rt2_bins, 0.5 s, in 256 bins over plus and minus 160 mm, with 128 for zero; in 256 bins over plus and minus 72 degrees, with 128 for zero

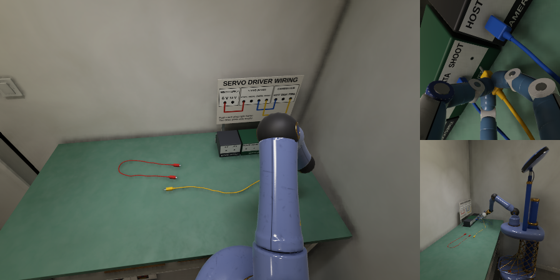R 627 -260 58, 78 -1 -62, -62 2 -78, 2, tips 0 -3 142, 11 4 145, -11 4 145. Base. Camera 22 141 752, 73 -9 -68, -12 -99 0

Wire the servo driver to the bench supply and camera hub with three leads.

0 134 127 130 127 129 131 223 128 127 128 128 129 129 128 129 129 128 128 128
